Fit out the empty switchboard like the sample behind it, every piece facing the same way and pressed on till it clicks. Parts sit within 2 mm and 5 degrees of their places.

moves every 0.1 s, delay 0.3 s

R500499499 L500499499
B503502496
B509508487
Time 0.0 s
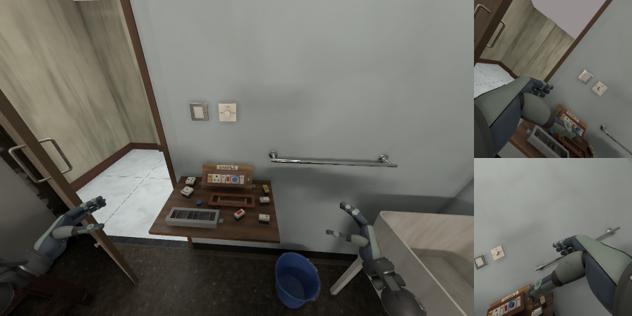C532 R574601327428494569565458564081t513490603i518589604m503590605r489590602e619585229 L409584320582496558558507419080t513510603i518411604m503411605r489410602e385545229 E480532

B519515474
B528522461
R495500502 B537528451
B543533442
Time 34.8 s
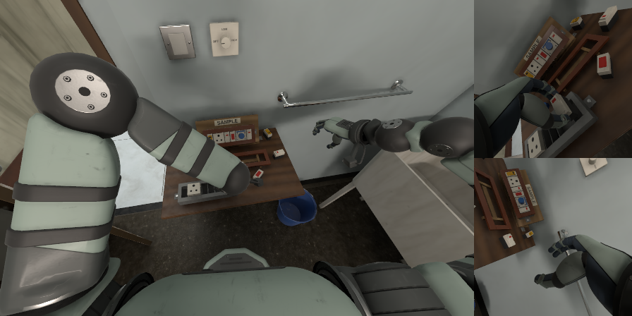C554 R572599341506595531448477582049t513509605i520569605m505570605r491533555e623558252 L493627320501600500517500401040t513487605i520435606m505435605r491464547e457528290 E497554

L499502499501500499500
L498504500501500497500
L498508500
L498511499
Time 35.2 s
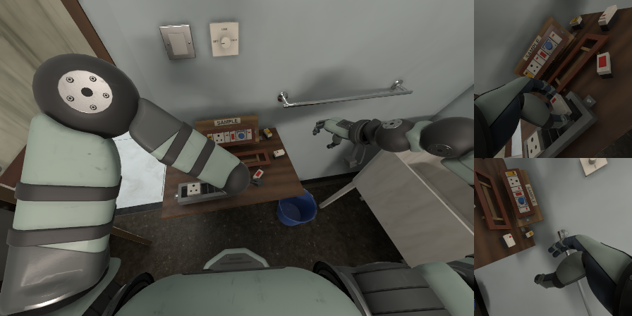C554 R572599341506595531448477582049t513509605i520569605m505570605r491533555e623558252 L493627320501600501516501401040t513487605i520435606m505435605r491464547e457528291 E497554

L499509499e502510507
L500505499e500508505
L499502499e500503502
hold
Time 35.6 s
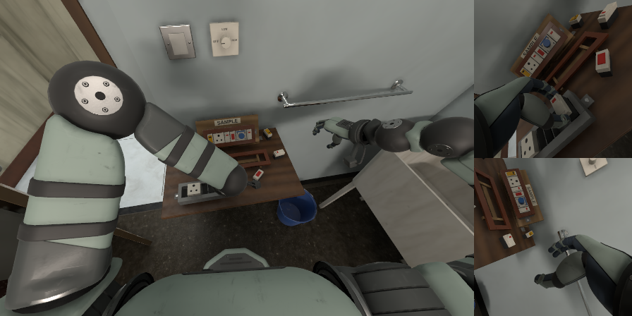C554 R572599341506595531448477582049t513509605i520569605m505570605r491533555e623558252 L493632320503600501516501401040t513487605i520435606m505435605r491464547e457532293 E497554

hold
hold
L499502499t502474494i499512498m500512497r500499500
L499505499t504462486i499519495m499519494
L499507499t504459484i498521494m499521493
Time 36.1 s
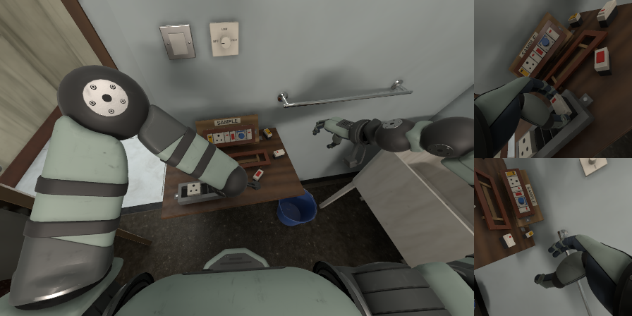C554 R572599341506595531448477582049t513509605i520569605m505570605r491533555e623558252 L492632321503600501517501401040t513487605i520435606m505435605r491464547e457532294 E497554

L499508499t504458483i498522494m499522493
L499509499
L499509499r500500499
L498510499
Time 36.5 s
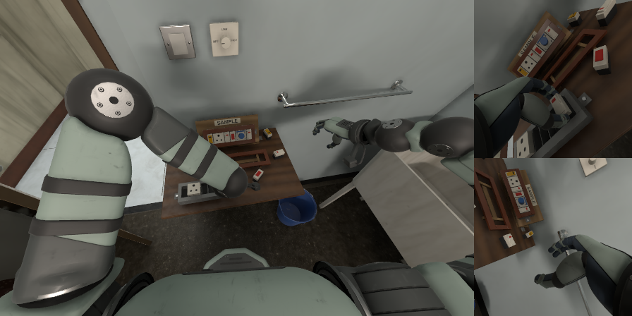C554 R572599341506595531448477582049t513509605i520569605m505570605r491533555e623558252 L492634321503600501516501401038t513487604i520435605m505436605r491464547e458533294 E497554

L498511499
L499512499
L499510499
L498509499
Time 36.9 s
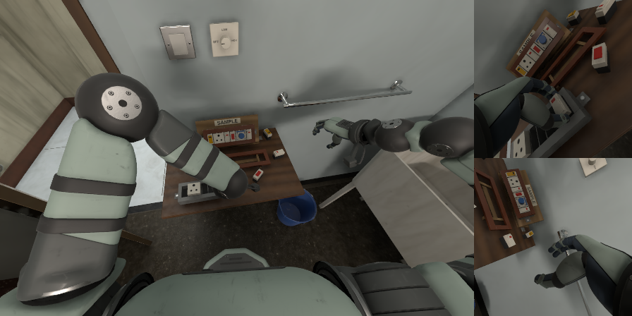C554 R572599342506595531448477582049t513509605i520569605m505570605r491533555e623558253 L492636321503600502517501401038t513487604i520436605m504436605r491464547e459535296 E497554

hold
L498509499
hold
hold
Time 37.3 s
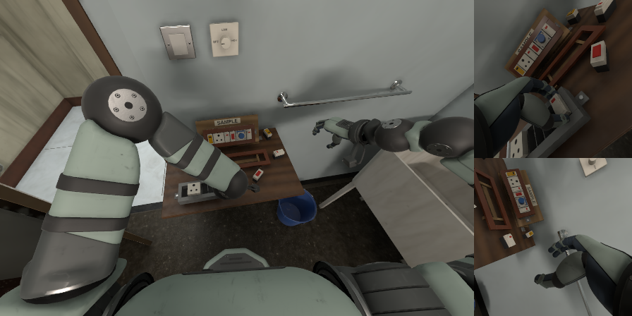C554 R572599342506595531448477582049t513509605i520569605m505570605r491533555e623558253 L493637322503600502516502401038t513487604i520436605m504436605r491464546e460536297 E497554

L499504499500500500500t503466490i499516497m500516495
L499499499t501488499i500506500m500506499
L499499499t500501500i500499500m500500501
L500496499501500499500m500499500
L501480498506502496500
L505466499511506494500t500499500i500499500m500499500
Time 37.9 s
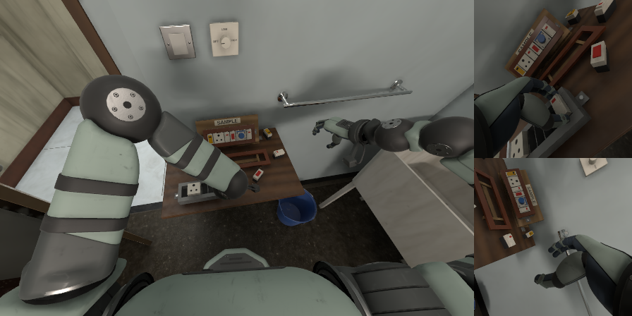C554 R572599342507595530448477582049t513509605i520569605m505570605r491533555e623558252 L493637321503600502516501401040t513489605i520436606m504436605r491464546e460535295 E497554

L516471503513516494500t500502500i500497500m500497500r500501501
L528484507512525497500t500505500i500493500m500494500r500501504
L533495510511530499500t500507500i500491500m501491500
L534501510511531501500t500508500i500489500m501489500r500501504
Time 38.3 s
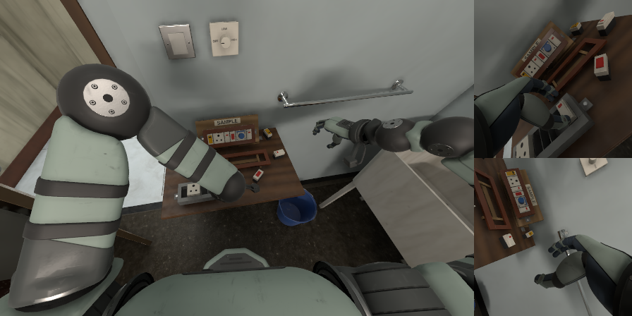C554 R572599341506595531448477582049t513509605i520569605m505570605r491533555e623558252 L494629321508599510513509401041t513489604i520435605m504435606r491464546e458530292 E497554

L533502509511530502500t500509500i500489500m501489500r500501505
L530501508511527502500t500507500
L522500506509520501500i500497500r500501503e484515510
L513500503506512501500e490512507
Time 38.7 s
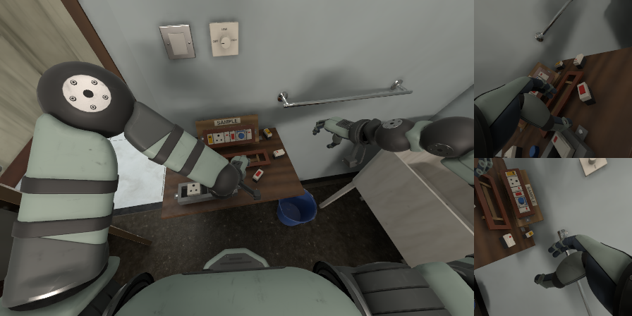C554 R572599341506595531448477582049t513509605i520569605m505570605r491533555e623558252 L510626326518596522467527410061t513497605i520423606m505424606r491465551e450534295 E497554

L506500501502506500500i500501500r500500501e495506503
L503500500501503500500
hold
hold
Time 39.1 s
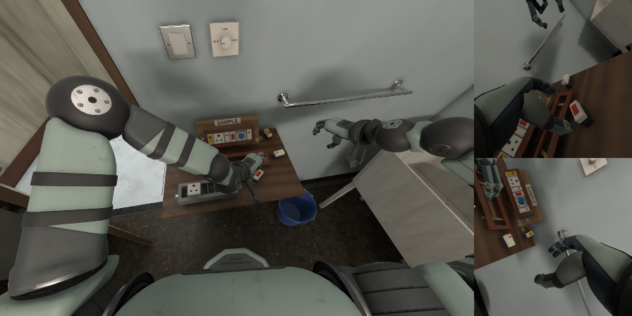C554 R572599341506595531448477582049t513509605i520569605m505570605r491533555e623559252 L519626329522593528444536425072t513503605i520418605m506419606r491466555e446538298 E497554

hold
L501504501494500503500t500497500i500503500m500503500
L502508503489500507500t500495500i500504500m500504500
L503510504487500510500i500504500
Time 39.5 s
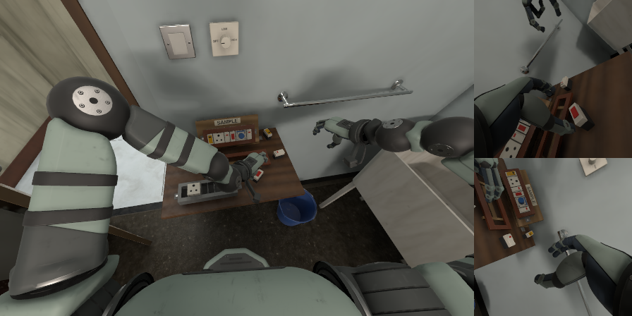C554 R572599341506595531448477582049t513509605i520569605m505570605r491533555e623558252 L519625329522593528443536426071t513503605i520419605m506419606r491466555e446538298 E497554

L504512504486500511500t500496500i500504500m500504500
L504515504487500510500t500496500i500504500m500505500
L502518503490500507500t500496500i500504500
L500516501494500504500t500496500i500504500m500505500
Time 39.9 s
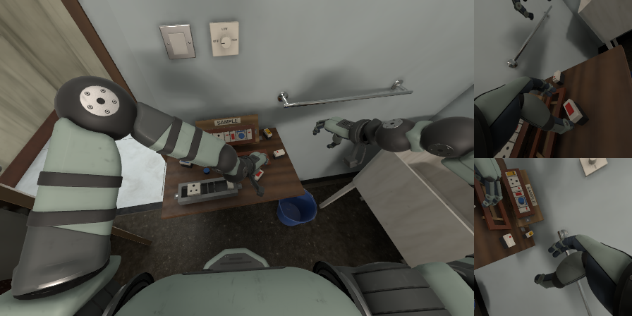C554 R572599341506595531448477582049t513509605i520569605m505570605r491533555e623558252 L521630330509599510440514421062t513498605i520424605m506423606r491466555e450538298 E497554

L499511499t500496500i500504500m500505500
L499507499t500496500i500504500m500505500
Lt500496500i500504500m500505500
L500501499t500496500i500505500m500506500
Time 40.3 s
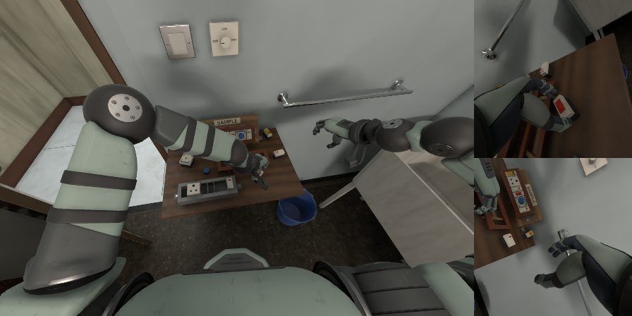C554 R572599341506595531448477582049t513509605i520569605m505570605r491533555e623558252 L521637331502600500439501421052t513493605i520429605m506429606r491466555e454542299 E497554

Lt500496500i500505500m500506500
Lt500496500i500505500m500503500
Lt500501500i500502500m500500499
Lt500493499i500503499m500504498
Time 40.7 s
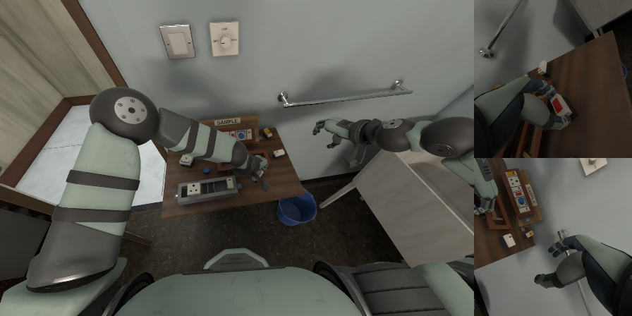C554 R572599341506595531448477582049t513509605i520569605m505570605r491533555e623558252 L521638331502600500439501421042t513490605i520434606m505435606r491466555e455543300 E497554

Lt501484498i500506499m500508498r500500497
Lt501478496i499509498m499511497
hold
Lt501479496i499510498m499511497r500500498
Lr500500498
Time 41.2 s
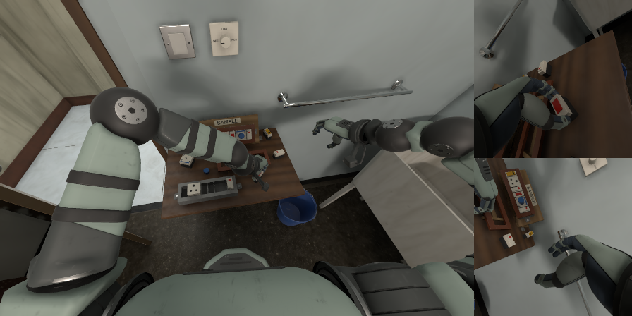C554 R572599341506595531448477582049t513509605i520569605m505570605r491533555e623558252 L521638331502600500439501421040t513489604i520436605m506436605r491466554e455543300 E497554

Lr500500498
hold
L499496499r500499498
L498482499502500499500
L496467498505499497500
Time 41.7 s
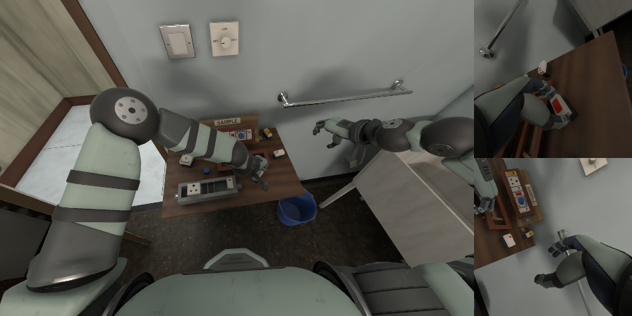C554 R572599341506595531448477582049t513509605i520569605m505570605r491533555e623558252 L521638331502600500439501421040t513488604i519436605m505436605r491466551e455543300 E497554

L487462494512495493500r500499498
L476466490517489488500e478480489
L462480486515483487500
L452493484509478488500
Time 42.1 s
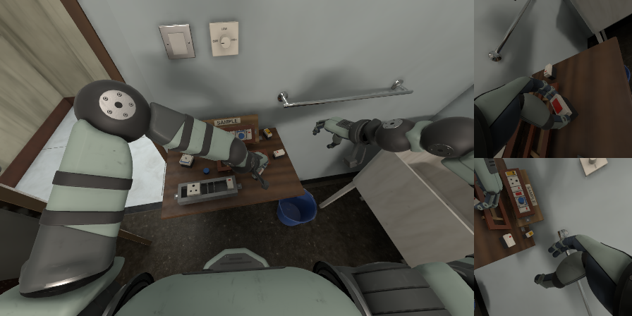C554 R572599341506595531448477582049t513509605i520569605m505570605r491533555e623558252 L521631331504600504440505420040t513488604i519436605m505436605r491465549e452538297 E497554

L447499483502475490500
L447499484495475493500
L452499487487476500500
L457500489481478507500
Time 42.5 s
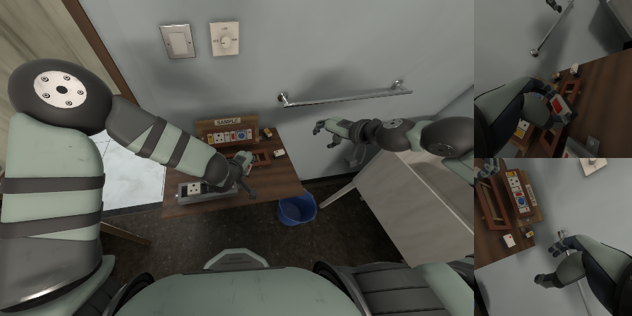C554 R572599341507595531448477582049t513509605i520569605m505570605r491533555e623558252 L504622326518595527468532411040t513488604i519436605m505436605r491464547e448529292 E497554

L461501490480481509500
L466502490483483508500
L476506493490488505500
L487508496497493503500e501505506
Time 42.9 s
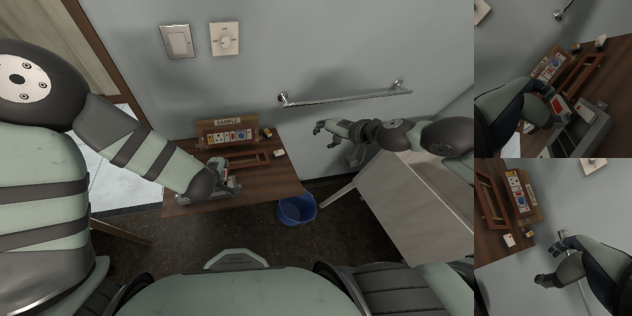C554 R572599341506595531448477582049t513509605i520569605m505570605r491533555e623558252 L483622320509599512500512401040t513488604i519436605m505436605r491464547e442522286 E497554

L495508497e503507508
L498506499e503505506
L499504499e502503504
L499502499e501502502
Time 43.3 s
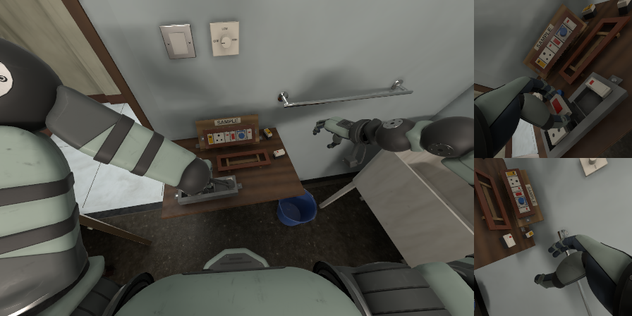C554 R572599341506595531448477582049t513509605i520569605m505570605r491533555e623558252 L475624318501600500515500401040t513488604i519436605m505436605r491464547e441522286 E497554

L499502499e501501501
hold
L500500499
hold
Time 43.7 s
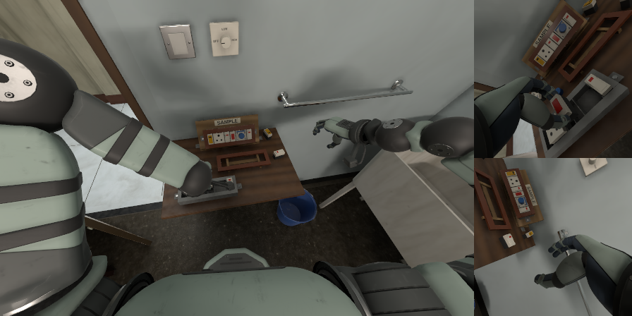C554 R572599341506595531448477582049t513509605i520569605m505570605r491533555e623558252 L474626318501600500515500401040t513488604i519436605m505436605r491464547e442524288 E497554

hold
L499500498
hold
L499500499
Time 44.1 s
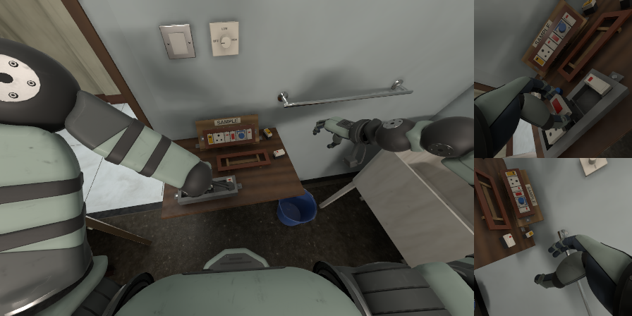C554 R572599341506595531448477582049t513509605i520569605m505570605r491533555e623558252 L474627317501600501515500401040t513488604i519436605m505436605r491464547e443524288 E497554

hold
L500501499
L500504499499500499500
L499508499
L499511499t500479496m501510498
L499509499
L499506499
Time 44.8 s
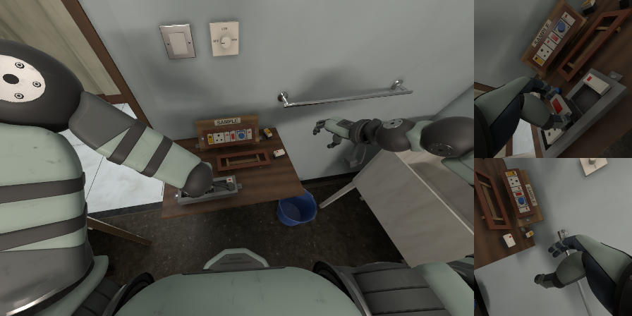C554 R572599341506595531448477582049t513509605i520569605m505570605r491533555e623558252 L474628318501600500515500401040t513488604i519436605m505436605r491464547e443525289 E497554

hold
hold
hold
L500502499501499502500t502468491i499515497m499516495
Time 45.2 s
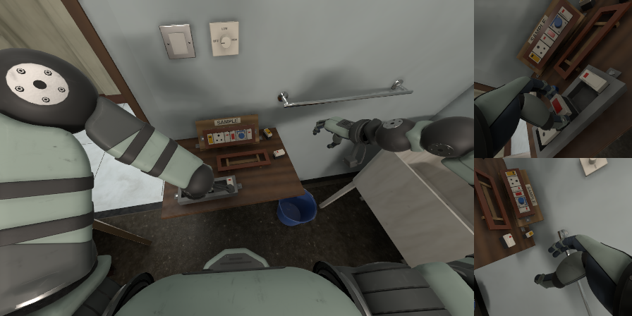C554 R572599341506595531448477582049t513509605i520569605m505570605r491533555e623558252 L474632317502600499515499401040t512488604i520436605m506436605r491464547e444528291 E497554

L500505499501498503500t504459485i498520495m499521493
L501507499t504459484
L499508499t505458483i498521494m498522492
L498510499
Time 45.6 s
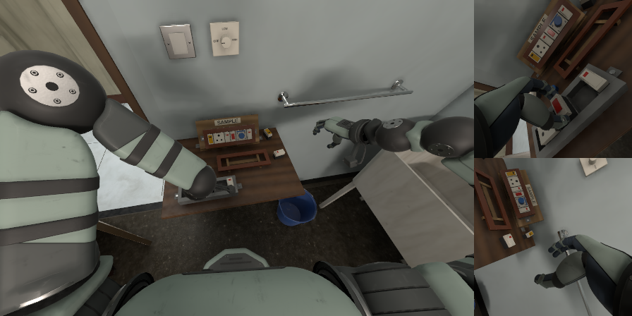C554 R572599341507595531448477582049t513509605i520569605m505570605r491533555e623558252 L475633318500600500517500401039t512488604i520436605m506436605r491464547e446528291 E497554

L499510500i498522494
L499510499
L499511499
L498512499
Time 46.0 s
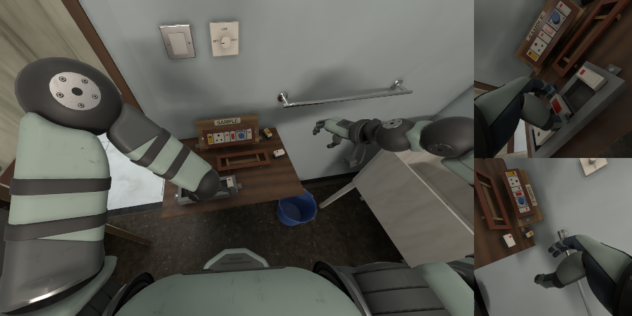C554 R572599341506595531448477582049t513509605i520569605m505570605r491533555e623558253 L475635318499600501517501402038t512488604i519437605m504437605r491464547e449530294 E497554

L498510499
L499509498
L499509499
hold
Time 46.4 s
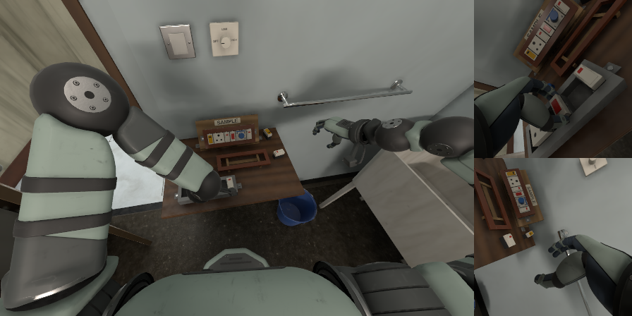C554 R572599342506595531448477582049t513509605i520569605m505570605r491533555e623558253 L474637318499600501517501402038t512488604i519437605m504437605r491464547e450532295 E497554

hold
L499504498t502477495i500511498m500511497
L499499498500500500500t500499500i500500501m500501500
L499499498t500501500i500499500m500499500
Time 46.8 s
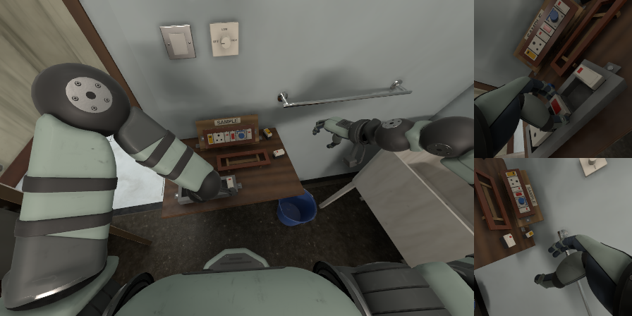C554 R572599342506595531448477582049t513509605i520569605m505570605r491533555e623558253 L474637319499600501517501402038t511488604i519437605m504437605r491464547e450532295 E497554

L499495498501501500500
L498481501506501499500t500499500i500499500
L494468507512502499500t500500499i500499500m500499500
L481471519514507500500t500504500i500495500m500495500r500501501e470489492
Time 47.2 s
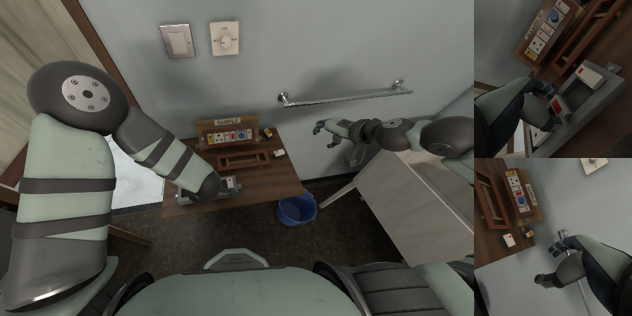C554 R572599341506595530448477582049t513509605i520569605m505570605r491533555e623558252 L474636317499600501517501401043t511491604i519435605m504435605r491464547e450531293 E497554

L469483531512512501500t501506500i500492500m501492500r500501504e436503499
L462495534509513501500t501507501i501489500m501490500r500502505e423510496
L461500531507512502500t501508500i501488500m501489500r500501505e429510487
L464501529507512503500t500507500i501490500m500490500r500501504e439511481
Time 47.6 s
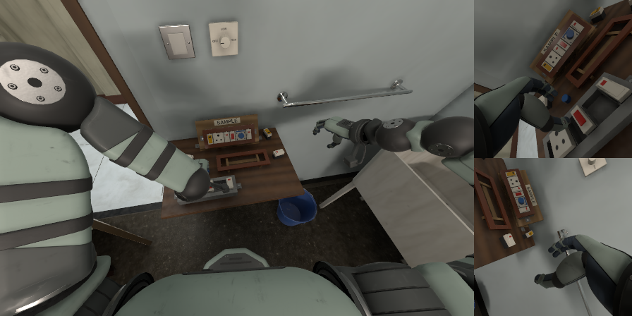C554 R571599341506595531448477582049t513509605i520569605m505570605r491533555e622558253 L469626325500599517509517402047t511492604i519433605m504433605r491465548e444525290 E497554

L466500529508513503500t500505500i500495500m500494500r500500503e446515479
L470500528507512503500i500499500
L478500520505509502500
L487500511503506501500
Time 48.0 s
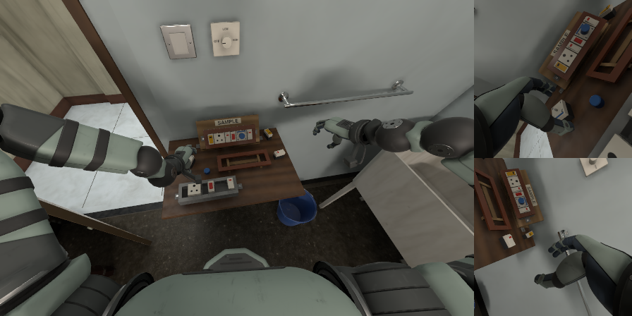C554 R572599341507595531448477582049t513509605i520569605m505570605r491533555e624559252 L454626339501596528491528404069t512501604i520419605m505420605r491466554e415530284 E497554

L494500506502503501500
hold
hold
L500499499
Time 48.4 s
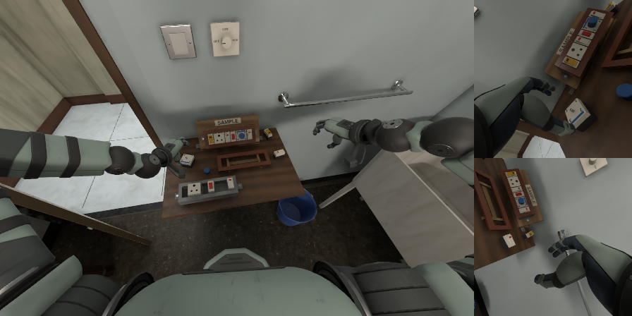C554 R572599341507595531448477582049t513509605i520569605m505570605r491533555e624559252 L445626348502594534480534408071t512503604i520419605m505419605r491466555e401536279 E497554

hold
hold
L500505502492500500500t500496500i500502500m500503500
L500511506483500500500t500494500i500505500m500505500
L501514508479500500500t500494500
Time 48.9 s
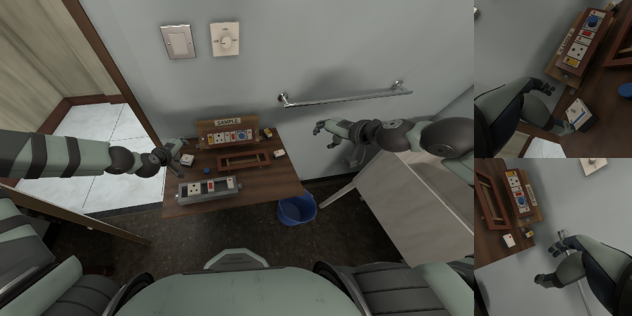C554 R572599341506595531448477582049t513509605i520569605m505570605r491533555e623559252 L445626348502594535479534408071t512503604i520419605m505419605r491466555e400537279 E497554

L500518508479500501500t500494500i500505500m500505500
L500519504486500500500t500494500i500505500m500505500
L500518501494500500500t500494500i500505500m500505500
L499513499t500495500i500505500m500505500
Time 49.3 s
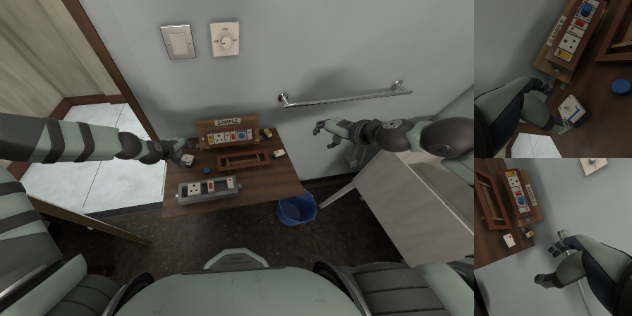C554 R572599341506595531448477582049t513509605i520569605m505570605r491533555e623559252 L445632351501600507479507403060t512497604i520424605m505424605r491466555e409535285 E497554

L499506498t500495500i500505500m500505500
L499502498t500495500i500505500m500505500
Lt500496500i500505500m500505500
Lt500496500i500505500m500505500
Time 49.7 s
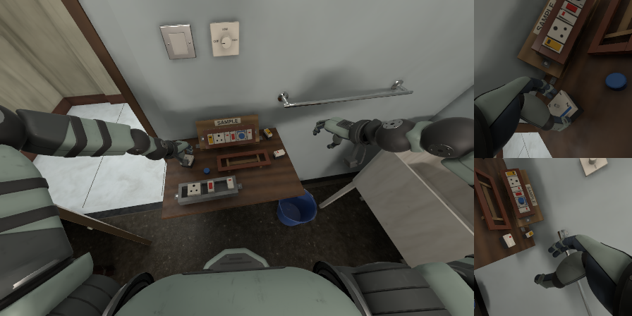C554 R572599341507595531448477582049t513509605i520569605m505570605r491533555e623559252 L446638351501600501479502402047t512490604i520430605m505430605r491466555e411538288 E497554

Lt500497500i500501500m500501500
Lt501489499i500504500m500504499r500500499
Lt502481497i500507499m500507498r500500497
Lt502479496i499509498m500509497
Lt501479495i499511498m500511497
Lr500500498
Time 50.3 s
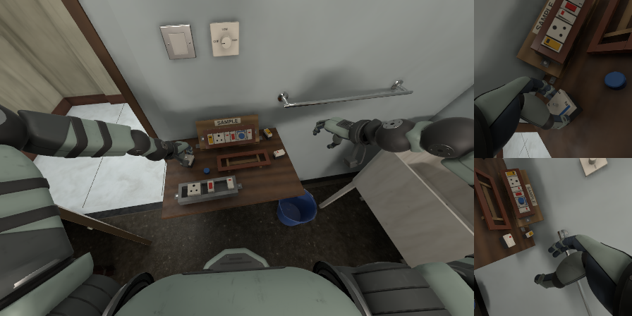C554 R572599341506595531448477582049t513509605i520569605m505570605r491533555e623559252 L445638351501600502479502402041t513487604i520434606m505434605r491466554e410538288 E497554

Lt501480496r500500498
Lr500500498
hold
Lr500499498
hold
L499496499
L499481499502500499500r500499498
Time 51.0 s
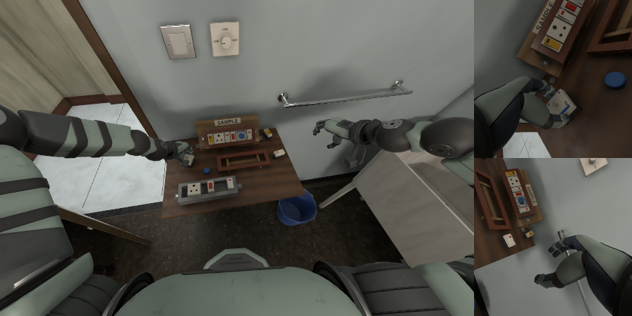C554 R572599341506595531448477582049t513509605i520569605m505570605r491533555e623559252 L445638351501600502479502402040t513487604i520434605m505434605r491466550e410538288 E497554

L500464498506501499500
L502457494515507499500
L505461490522514499500e469497469
L509476488519521501500e468509477
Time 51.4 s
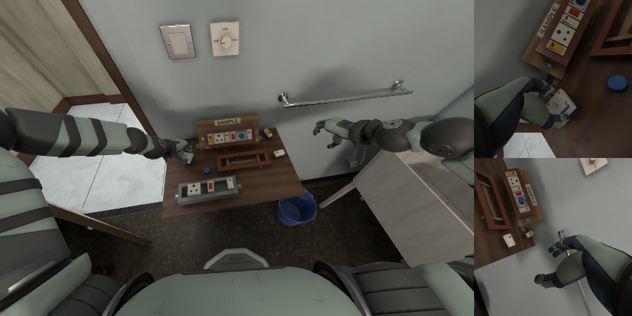C554 R572599341506595530448477582049t513509605i520569605m505570605r491533555e623559252 L445633351502600504479504402040t513487604i520434605m505434605r491465548e410536286 E497554

L512492488513526504500e477512487
L514499488507530507500
L516500486503531509500
L516499486502531510500
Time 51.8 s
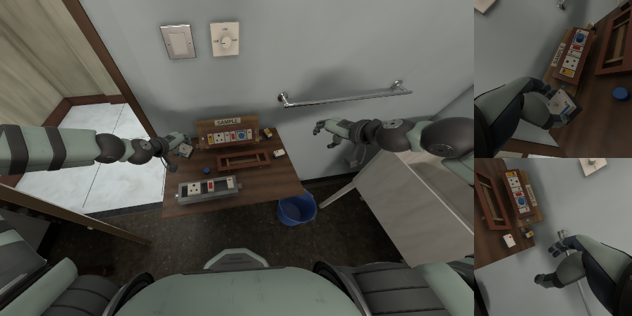C554 R572599341506595531448477582049t513509605i520569605m505570605r491533555e623559252 L449619348505596529456528415040t513487604i520434605m505434605r491464547e399533275 E497554

L516499486502532511500
L515499486502532510500
L515499486502531510500
L515500486502531510500
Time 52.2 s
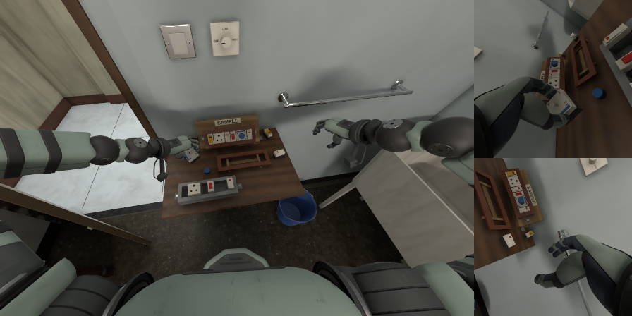C554 R572599341506595531448477582049t513509605i520569605m505570605r491533555e623559252 L457619341506595532415522451040t513487604i520434605m505434605r491464547e398533274 E497554

L515499486501531510500
L515499485501531510500
L516499486502531510500
L516499486502531510500
